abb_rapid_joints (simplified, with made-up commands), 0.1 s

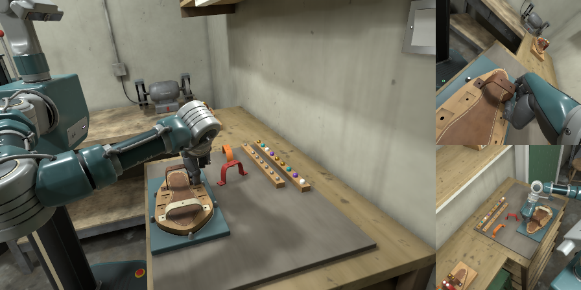R joints 80 60 -77 97 120 -80 -70, 481 -185 45, 2 1 -100, -23 97 0, 1, tips 15 34 106, 19 57 107, 7 45 63, -10 43 56, -22 42 51. Torso joints 602. Base. Camera 560 -780 415, -1 91 -41, 100 -2 -8
MoveAbsJ [80.3,60.3,-77.0,96.7,119.7,-80.3,-69.6], v10, fine, tool0;
g_MoveTo 1.4;
Set_thumb [15.4,34.4,106.1];
Set_index [18.8,56.8,107.0];
Set_middle [6.5,44.7,63.2];
Set_ring [-10.0,43.2,56.2];
Set_little [-22.2,42.0,51.0];
Set_torso [601.6];
Set_base [0.0,0.0,0.0];

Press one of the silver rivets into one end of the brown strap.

MoveAbsJ [85.7,59.9,-79.6,96.3,122.2,-81.5,-68.3], v300, fine, tool0;
g_MoveTo 6.3;
Set_thumb [15.4,31.6,106.2];
Set_index [17.8,60.8,107.0];
Set_middle [6.6,44.1,66.2];
Set_ring [-9.9,42.7,58.2];
Set_little [-22.2,42.0,53.0];
Set_torso [594.0];
Set_base [0.0,-0.2,0.0];
